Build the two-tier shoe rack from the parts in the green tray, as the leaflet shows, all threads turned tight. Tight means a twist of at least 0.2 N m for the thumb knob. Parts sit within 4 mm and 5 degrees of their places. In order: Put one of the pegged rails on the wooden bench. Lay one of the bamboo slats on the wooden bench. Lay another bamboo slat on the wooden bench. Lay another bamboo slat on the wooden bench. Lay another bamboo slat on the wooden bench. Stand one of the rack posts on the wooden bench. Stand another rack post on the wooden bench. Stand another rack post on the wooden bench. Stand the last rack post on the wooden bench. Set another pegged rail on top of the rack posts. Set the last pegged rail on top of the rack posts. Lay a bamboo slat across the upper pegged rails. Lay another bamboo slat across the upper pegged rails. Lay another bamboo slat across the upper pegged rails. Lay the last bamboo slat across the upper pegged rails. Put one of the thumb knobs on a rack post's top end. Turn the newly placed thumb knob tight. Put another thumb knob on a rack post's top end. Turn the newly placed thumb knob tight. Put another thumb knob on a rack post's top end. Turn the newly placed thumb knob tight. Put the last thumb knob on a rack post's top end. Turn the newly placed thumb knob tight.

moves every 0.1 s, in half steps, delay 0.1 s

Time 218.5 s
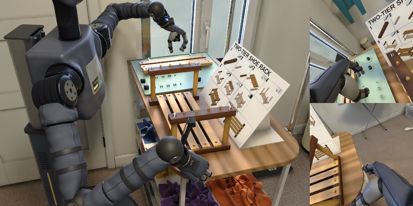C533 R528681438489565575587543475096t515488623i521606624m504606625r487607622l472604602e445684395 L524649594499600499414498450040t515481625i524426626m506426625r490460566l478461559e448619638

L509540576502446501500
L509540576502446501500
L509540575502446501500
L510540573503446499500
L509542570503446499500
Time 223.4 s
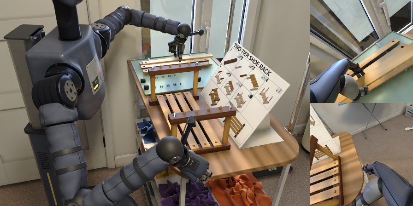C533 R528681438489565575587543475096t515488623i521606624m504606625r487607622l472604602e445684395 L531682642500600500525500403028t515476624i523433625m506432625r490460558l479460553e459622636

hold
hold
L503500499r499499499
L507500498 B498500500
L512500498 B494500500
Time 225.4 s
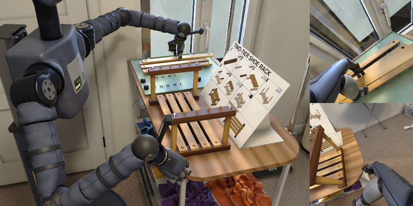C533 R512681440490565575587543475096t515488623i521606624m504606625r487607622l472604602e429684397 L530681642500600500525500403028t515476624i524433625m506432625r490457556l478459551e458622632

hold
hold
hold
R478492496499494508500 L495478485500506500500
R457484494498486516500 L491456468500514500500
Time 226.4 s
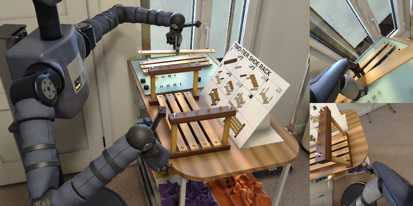C533 R494675445466558574577563487096t515488623i521606624m504606625r487607622l472604602e428673385 L526664625501600501503501400028t515476624i524433625m506432625r490457556l478459551e454619634

R464488591519508518500 L490438412499532502500e514474493
R471492596518510516500 L492440406497534501500e520454487
R471494596518512516500 L493444403497534501500e524448484
R471494594518512516500 L497450400500536500500e532458478
R473492595518512516500 L502456397500538500500e541464471
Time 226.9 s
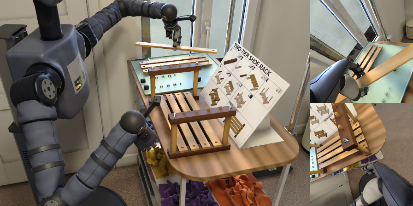C533 R485671470464539585565576492096t515488623i521606624m504606625r487607622l472604602e431679392 L524648601501600500473500404028t515476624i524433625m506432625r490457556l478459551e458611632

R474492597518514514500 L505466394499538502500e540454469
R473494597518514514500 L506470393497538501500e536438463
R471494596518512514500 L505474394498538499500e532432457
R471492596518512516500 L505478394500538500500e535444454
R473492595518512516500 L503484394500538500500e541460452
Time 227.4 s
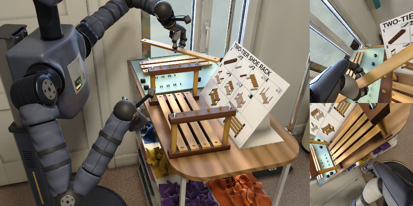C533 R477669497471520594553585499096t515488623i521606624m504606625r487607622l472604602e434689407 L525640572501600500441501419028t515476624i524433625m506432625r490457556l478459551e468597623

R474494593516512513500 L504490392498538499500e543472450
R475494585515512512500 L498494392498538499500e539472449
R478494573513510511500 L491496391498538499500
R482494557512508509500 L483498390498538499500
R487496544509506506500e493508528 L478502392500538500500
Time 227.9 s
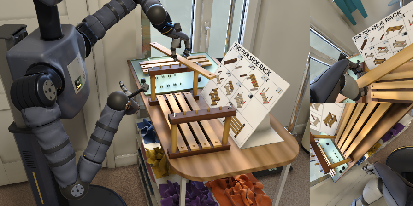C533 R471666520479503598543590506096t515488623i521606624m504606625r487607622l472604602e432697426 L524637543501600500417501445028t515476624i524433625m506432625r490457556l478459551e479588608

R492498525505504504500e499502508 L472506397500536500500
R497500507 L470514402498532499500
L470522417498528499500
L476530437497524501500e521500459
L481534460497516501500
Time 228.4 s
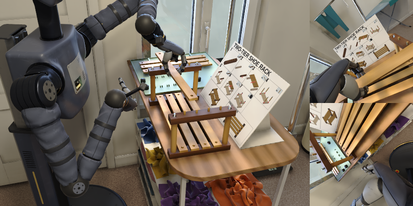C533 R470666524481500598541591508096t515488623i521606624m504606625r487607622l472604602e432698430 L517641517501600500404501472028t515476624i524433625m506432625r490457556l478459551e488585592

L488534480500508500500
L497522492500504500500
hold
hold
hold
Lt502491498
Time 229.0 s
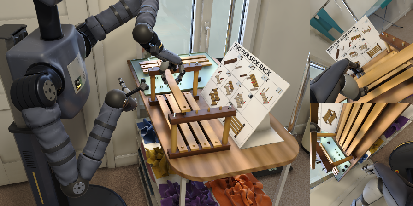C533 R470666524481500598541591508096t515488623i521606624m504606625r487607622l472604602e432698430 L515647513501600499402501478028t515476624i524433625m506432625r490457556l478459551e491586588

hold
L498502499
L498506499500498500500
L500508500
L500506500
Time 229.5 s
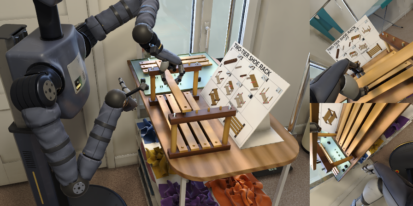C533 R470666524481500598541591508096t515488623i521606624m504606625r487607622l472604602e432698430 L515648513501600499403501478028t516476624i524433626m506432625r490457556l478459551e492587588

L500508500
L500514500
L498514499
L498510499
hold
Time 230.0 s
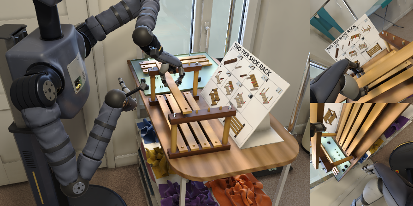C533 R470666524481500598541591508096t515488623i521606624m504606625r487607622l472604602e432698430 L515650513501600499403501477027t516475624i524433626m506432625r490457556l478459551e492588588

hold
L500494500
L500484500
L500484500
hold
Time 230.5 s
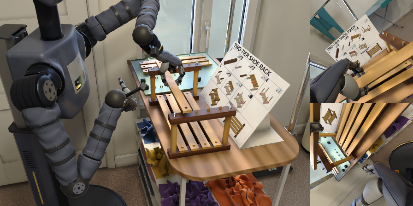C533 R470666524481500598541591508096t515488623i521606624m504606625r487607622l472604602e432698430 L515648513501600499403500477028t516475624i524433626m506432625r490457556l478459551e492587588

Lt500492499i499507499
hold
hold
L500504500501502498500
L499506502499504497500
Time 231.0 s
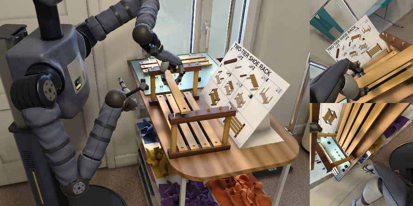C533 R470666524481500598541591508096t515488623i521606624m504606625r487607622l472604602e432698430 L515648513501600499403501477028t515476625i524434626m506432625r490457556l478459551e492587588

L499508502
L500508500
L500512500
L500514500
L500512500
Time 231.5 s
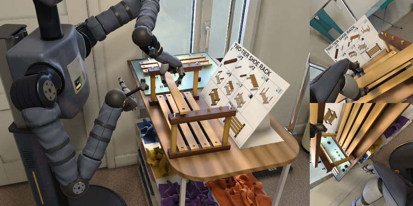C533 R470666524481500598541591508096t515488623i521606624m504606625r487607622l472604602e432698430 L515650513502600498402502479028t515476625i524434626m506433625r490457556l478459551e492588588

L500510500
hold
hold
L500494500
L500482500
L500484500
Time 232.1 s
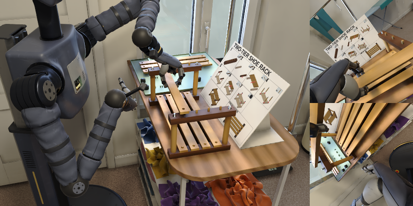C533 R470666524481500598541591508096t515488623i521606624m504606625r487607622l472604602e432698430 L515651513502600499402502479028t515476625i524434626m506433625r490457556l478459551e492589588

hold
hold
L500498500
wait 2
L500502500500498500500
L500506500500494500500
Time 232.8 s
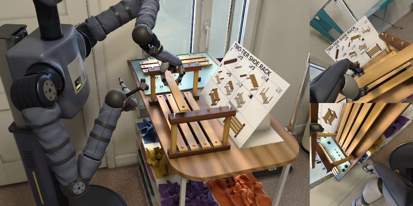C533 R470666524481500598541591508096t515488623i521606624m504606625r487607622l472604602e432698430 L515649513502600499402501479028t515476625i524434626m506433625r490457556l478459551e492588589

L500508500e500496494
L500508500
L500512500
L500516500
L500512500
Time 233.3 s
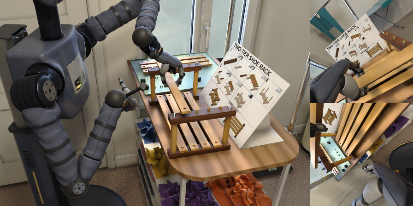C533 R470666524481500598541591508096t515488623i521606624m504606625r487607622l472604602e432699430 L515651513502600499403501476028t515476625i524434626m506433625r490457556l478459551e492588587

hold
hold
L498498499
hold
hold
L500500500498500499500
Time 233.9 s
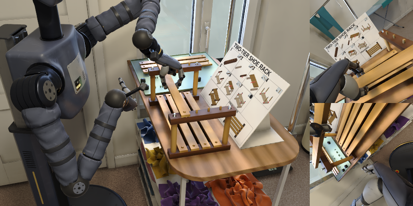C533 R470666524481500598541591508096t515488623i521606624m504606625r487607622l472604602e432699430 L515652513502600499403501476028t515476625i524434626m506433625r490457556l478459551e493589587

L500502500496500499500
Lt501490498m501502500
hold
hold
L498504499
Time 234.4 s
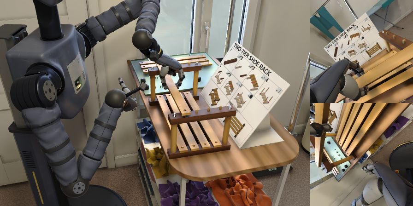C533 R470666524481500598541591508096t515488623i521606624m504606625r487607622l472604602e432699430 L515653513502600497403502476028t515476624i524434626m507432625r490457556l478459551e493589588

L498510499t501493499i499504499
Lt500498500i500501500m500501500
Lt500501500i500499500m500499500
L500500500t500502500i500498500m500498500
Lt500503500i500497500m500496500
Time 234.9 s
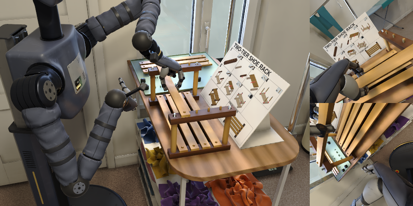C533 R470666524481500598541591508096t515488623i521606624m504606625r487607622l472604602e432699430 L515654513502600497403502476030t515478625i524432626m507431625r490457556l478459551e493590588

Lt500504500i500496500m500495500
Lt500502500i500494500m500497500r500502504l500500503
Li500496499m499499500l500501503
Lt500499500i500499499m499500500r500502507l501502506
Lr500501504l500501503
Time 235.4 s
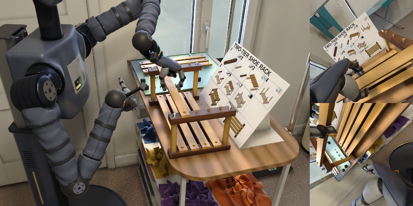C533 R470666524481500598541591508096t515488623i521606624m504606625r487607622l472604602e432699430 L515654513502600497403502476039t515481625i524426626m507427625r490459559l478459554e493590588

Lr500500504l500500503
Lr500500502l500500502
Lr500500502
Lr500500502
Ll501500501
L500496500
L499474502500498500500
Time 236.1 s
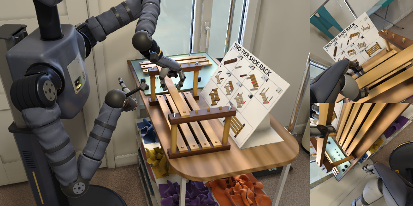C533 R470666524481500598541591508096t515488623i521606624m504606625r487607622l472604602e432699430 L515654513502600497403502476038t515480625i524427625m506427625r490459566l479460559e493590588

L499452508500496500500r500501500
L501444537500486500500
L504450571500474500500e465480551
L506464595500466500500e458488563
L504478605501464503500e458502567
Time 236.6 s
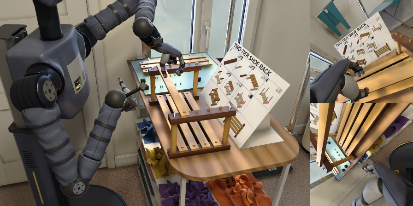C533 R470666524481500598541591508096t515488623i521606624m504606625r487607622l472604602e432698430 L515642523503600497407502463038t515480625i524427625m506427625r490460566l479460559e488586594

L505488607501464503500e458514569
L508494606502464501500e456520569
L505502607502464501500e453524565
L505506607502466501500e452528563
L505510607502466501500
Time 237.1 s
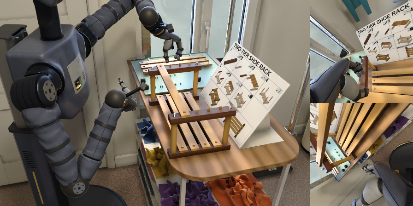C533 R470666524481500598541591508096t515488623i521606624m504606625r487607622l472604602e432699430 L517641552502600498424500435038t515480625i524427625m506427625r490460566l479460559e476590613

L505516607502466501500
L506522605502468501500
L506526604502468501500
L505532603500470500500e450540538
L505536603500472500500e450538534
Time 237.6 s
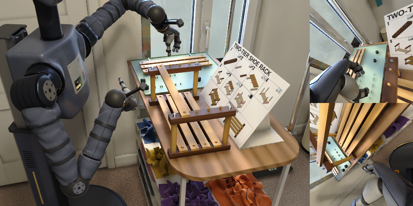C533 R470666524481500598541591508096t515488623i521606624m504606625r487607622l472604602e432699430 L518646581502600499448500415038t515480625i524427625m506427625r490460566l479460559e463601627

L505536601502472501500
L506536599502472501500
L506538599502472501500
L505538601500474500500
L505538601500474500500
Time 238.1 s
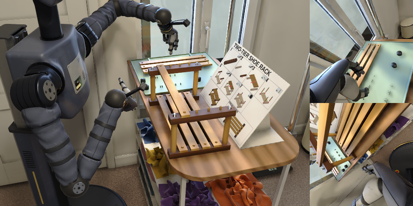C533 R470666524481500598541591508096t515488623i521606624m504606625r487607622l472604602e432698430 L520656608501600499471500404038t515480625i524427625m506427625r490460566l479460559e450611635

L508538600502474501500
L508538600502474501500
L508538600502474501500
L506540599501474498500
L507540597501474498500
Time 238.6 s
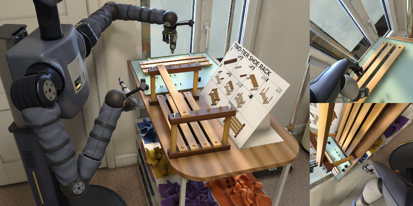C533 R470666524481500598541591508096t515488623i521606624m504606625r487607622l472604602e432698430 L522667636500600499495499400038t515480625i524427625m506427625r490460566l479460559e444617637

L508542595502476501500
Re502500501 L509544592502476501500e519492495
L508544583503478499500
L509540570501480498500
L506540550500484500500
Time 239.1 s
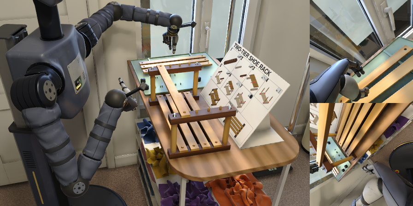C533 R470666524481500598541591508096t515488623i521606624m504606625r487607622l472604602e432699430 L523679661500600500517500401038t515480625i524427625m506427625r490460566l479460559e447617637

L505536532501490498500
L502522516503494499500
hold
hold
hold
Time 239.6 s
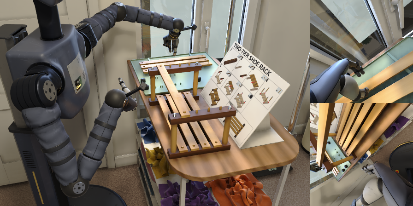C533 R470666524481500598541591508096t515488623i521606624m504606625r487607622l472604602e432698430 L524685667500600500524500403038t515480625i524427625m506427625r490460566l479460559e452617635

hold
L501518498
L501536496498500499500
L501540498
L501534498
L499528497
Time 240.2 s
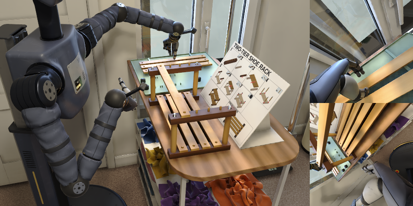C533 R470666524481500598541591508096t515488623i521606624m504606625r487607622l472604602e432698430 L524691667500600500524500403038t515480625i524427625m506427625r490460566l479460559e453618634

L498520499
L500512500
hold
hold
Lt500495500i500504500m500504500
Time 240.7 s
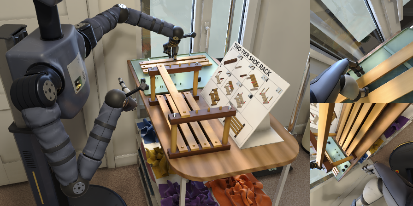C533 R470666524481500598541591508096t515488623i521606624m504606625r487607622l472604602e432698430 L524696666500600500524499403037t515479625i524427625m506427625r490460566l479460559e455619634

Lt500494500m500505500
Lt500494500i500505500m500505500
Lt500494500i500505500m500505500
Lt500498499i499500500m500501499
Lt500493498i499501499m500503498r500500499
Lt501489497i499503499m500504498r500500497l500500497
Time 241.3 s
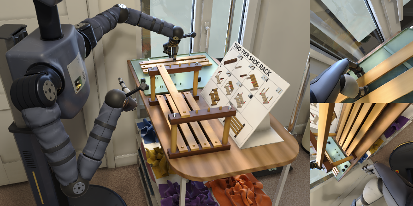C533 R470666524481500598541591508096t515488623i521606624m504606625r487607622l472604602e432698430 L524695666500600500524500403029t515475625i524431626m506431626r490460566l479460559e455619634

Lt501490498i500504499
Lm500505499r500500497
L500492500r500500497l501499498
L500484500t500492498l501499498
L500472500r500500497l500499498
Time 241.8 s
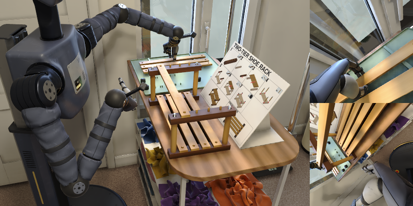C533 R470666524481500598541591508096t515488623i521606624m504606625r487607622l472604602e432698430 L524695666500600500524500403028t515474624i524431625m507431625r490460562l479460556e454619634

L500462500
L499456497r500499497l500500498
L499456497
L500470500l500499498
hold
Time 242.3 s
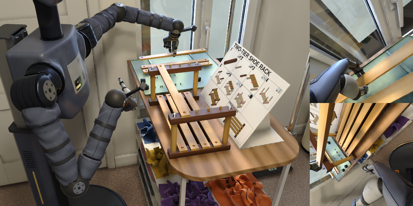C533 R470666524481500598541591508096t515488623i521606624m504606625r487607622l472604602e432698430 L524686666500600500524499403028t515474624i524431625m507431625r490460558l479459553e451618635

Lr500499499
hold
L500496496500502500500
L499484480500506500500r499499499l500500499
L498468461500512500500
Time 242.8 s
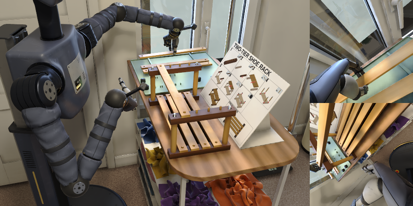C533 R470666524481500598541591508096t515488623i521606624m504606625r487607622l472604602e432698430 L524684666500600500524500403028t515474624i524431625m507431625r490459557l478458552e451617635

L498456439500518500500
L497452421502520501500
L498450411502522501500
L498452407500524500500
L499452405499524502500
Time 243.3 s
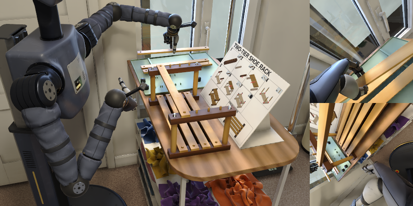C533 R470666524481500598541591508096t515488623i521606624m504606625r487607622l472604602e432698430 L524673649500600501508501400028t515474624i524431625m507431625r490458556l478458551e446617637

L496452406499524502500
L499452405499524502500
L500454403500524500500
L500454403500526500500
L500454403497526501500e529476488
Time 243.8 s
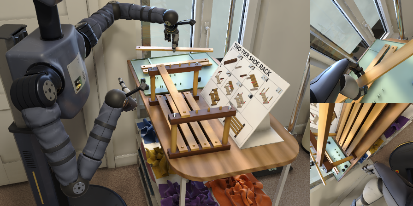C533 R470666524481500598541591508096t515488623i521606624m504606625r487607622l472604602e432698430 L523661624500600501485501401028t515474624i524431625m507431625r490458556l478458551e448615636

L500456403497526501500e532468485
L500456403499526502500
L500458403499528502500
L500460401500530500500
L500464401500532500500
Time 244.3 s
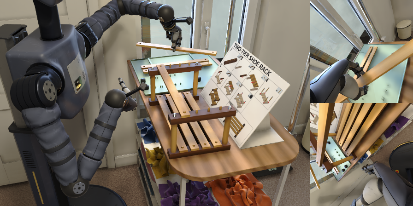C533 R470666524481500598541591508096t515488623i521606624m504606625r487607622l472604602e432699430 L523649598500600501461501408028t515474624i524431625m507431625r490458556l478458551e457608632

L501466399500534500500e544462466
L504470398499534502500e543454461
L504474396500534500500e541448456
L502482396500536500500e540454453
L502486397500536500500e541462452
